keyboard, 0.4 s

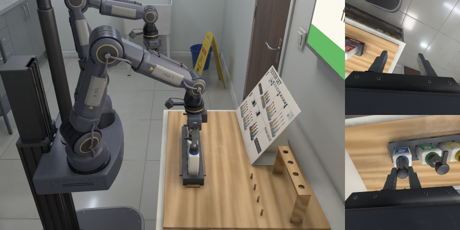R 78 706 957, 4 100 1, 3 -1 100, 24. L -101 613 1444, 0 100 0, -31 0 95, 67. Base. Camera 907, 0 53 85, 100 0 0

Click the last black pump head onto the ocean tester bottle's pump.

R> r2 z12
